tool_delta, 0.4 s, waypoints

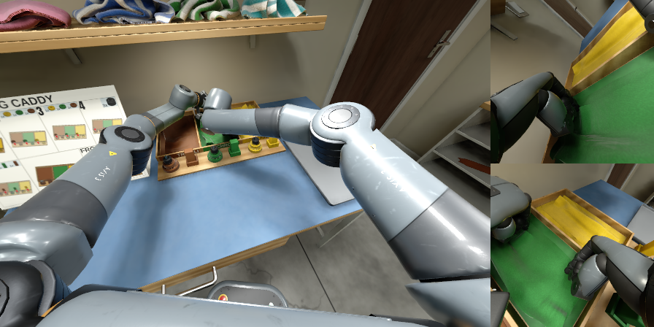R -88 452 569, -40 91 12, 76 25 60, 0, tips 23 43 81, 23 47 124, 6 43 75, -13 40 67. L -141 451 729, 6 92 38, -74 30 -60, 0, tips 23 -43 81, 23 -45 123, 6 -44 75, -13 -40 67. Base. Head 5 49. Camera 1296, 0 75 66, 100 0 0

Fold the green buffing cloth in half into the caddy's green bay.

R497512497500500500500t500501500i500502501m500501501r500501500 L506490504500500500500t501499499i500499500m500500500r500500500 B500500501
